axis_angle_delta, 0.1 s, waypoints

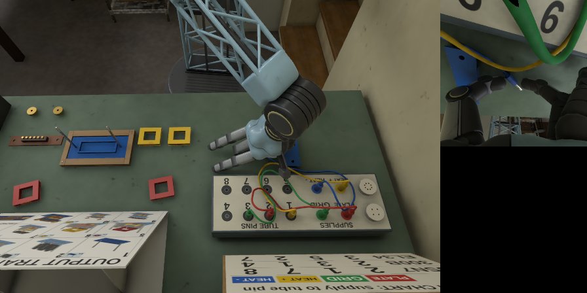R 771 247 15, -20 -13 -97, 32 -95 6, 27, tips 0 -26 158, 30 125 157, 0 24 160, -30 125 157. Camera 1130 192 678, -48 -7 -88, -12 99 -2

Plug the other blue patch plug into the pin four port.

position: 0.0 0.0 -1.1; rotation: -0.06 -0.99 0.14 0.4; gripper: 2.7; thumb: 0.0 0.0 0.0; index: 0.0 0.1 -0.1; middle: 0.0 0.1 0.0; ring: 0.0 0.0 0.0
